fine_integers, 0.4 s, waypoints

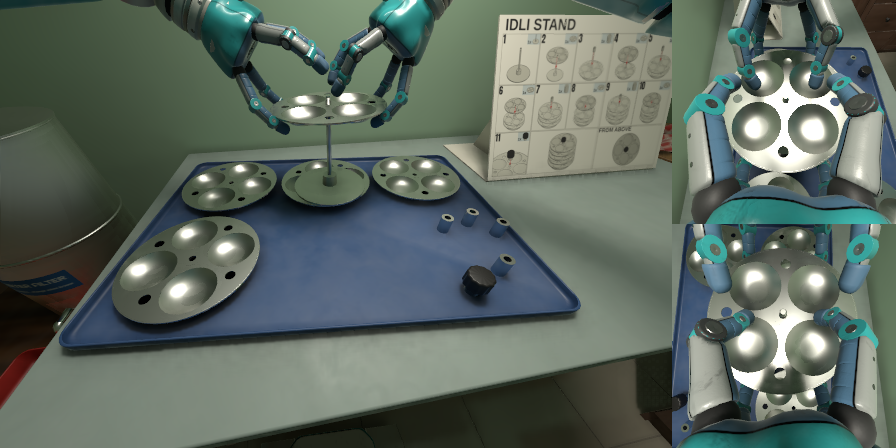R 537 -77 170, 1 59 -81, 70 -58 -42, 85, tips 0 -49 123, 49 0 123, 0 49 123, -50 0 123. L 539 4 182, -1 -79 -62, -72 -43 55, 114, tips 0 64 123, 64 0 123, 0 -63 123, -63 0 123. Base. Head -6 42. Camera 160 -9 258, 74 -8 -67, -10 -99 0
53681,-7733,17019,-23500,-9584,-3258,8488,0,-4892,12310,4885,0,12307,0,4936,12317,-4962,0,12303,53889,414,18164,20905,-8891,4248,11399,0,6398,12318,6378,0,12315,0,-6340,12343,-6328,0,12307,0,0,0,-1044,7342

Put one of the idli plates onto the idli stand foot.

53771,-7753,11226,-23503,-9574,-3258,8467,0,-4932,12334,4944,0,12324,0,4943,12324,-4858,0,12308,53901,346,12410,20901,-8886,4247,11365,0,6391,12319,6338,0,12305,0,-6349,12370,-6273,0,12392,1,-2,6,-1041,7340
